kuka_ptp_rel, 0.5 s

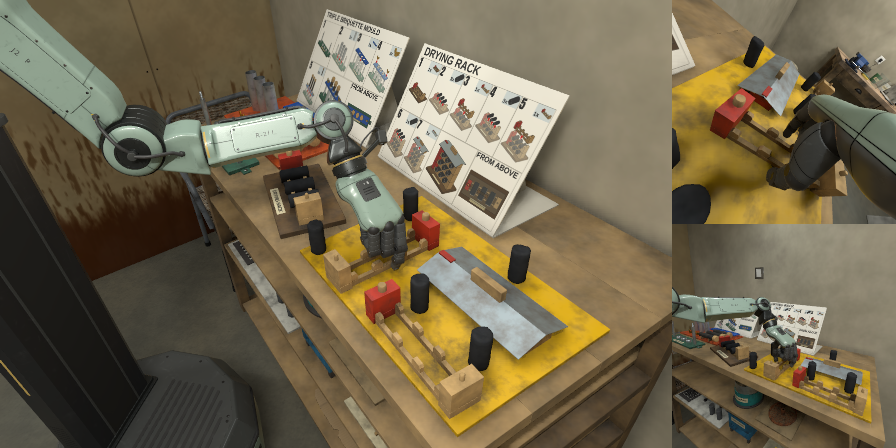R joints -25 23 69 -35 -80 74, 660 151 36, 0 0 -100, 69 -72 0, 40, tips 19 15 148, 20 97 150, 8 52 90, -14 49 80. Torso joints 760. Base. Camera 807 -545 656, -25 75 -61, 96 25 -9

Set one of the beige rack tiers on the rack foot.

PTP_REL {A1 0.00, A2 0.12, A3 -1.39, A4 -0.13, A5 1.04, A6 0.75}
GRIP(35.3)
SET_thumb({thumb_x -0.1, thumb_y 5.7, thumb_z 1.0})
SET_index({index_x 0.0, index_y -3.7, index_z 0.0})
